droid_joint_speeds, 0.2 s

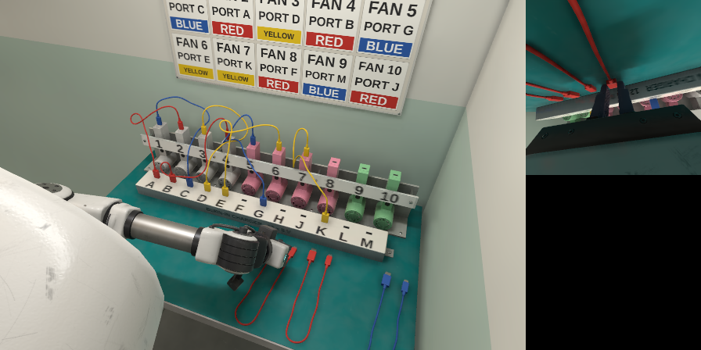R joints -61 77 114 138 162 76 -84, 681 -71 19, 71 -6 -70, 9 100 1, 16. Torso joints 645. Base. Camera 186 -261 691, 69 31 -65, 40 -92 -1

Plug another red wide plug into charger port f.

[0.04, 0.14, -0.13, 0.09, -0.16, 0.08, 0.13, 1.00, 0.000, 0.000, 0.000, 0.00]
